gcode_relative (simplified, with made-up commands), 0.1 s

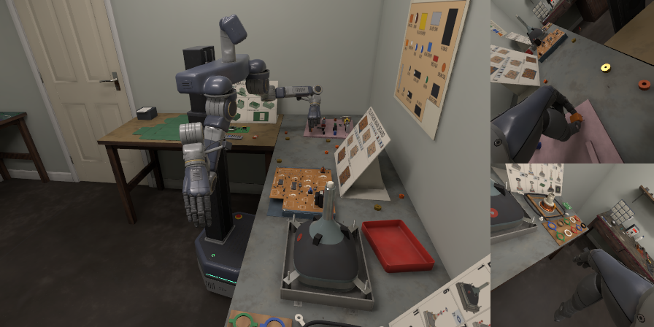R 201 -601 919, 0 0 -100, 50 -86 0, 96, tips 15 -12 123, 21 106 124, 4 106 125, -13 107 122, -28 104 102. L 313 506 783, 0 0 -100, -11 99 0, 4, tips 15 -33 124, 17 -58 126, 6 -44 69, -10 -40 60, -21 -40 55. Base. Camera 607 -1210 1443, -36 81 -46, 93 37 -6

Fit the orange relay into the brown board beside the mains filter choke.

T2 G91 G1 X0.0 Y0.1 Z7.5 A0.0 B0.0 C0.0 S0.0
T2 M100 (middle) 0.0 0.0 -1.5
T2 M100 (ring) 0.1 -0.5 -1.3
